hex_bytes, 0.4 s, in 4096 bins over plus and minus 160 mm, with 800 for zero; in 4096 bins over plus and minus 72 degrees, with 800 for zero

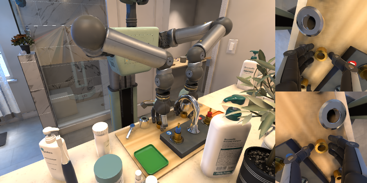R 103 435 573, -1 100 8, -18 -8 98, 40, tips 0 -30 145, 23 28 146, 0 28 146, -23 28 146. L 245 434 660, -6 100 6, 80 9 -59, 40, tips 0 30 145, 23 -28 147, 0 -28 146, -23 -28 147. Base. Camera 467, -1 41 91, 100 1 0

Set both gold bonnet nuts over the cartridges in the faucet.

7FE7FC802800800800DDA8008807FF8007817FF8007827FF80077C8017FF804802800800800DE28007707FF80088580580087D80180088C805800800800
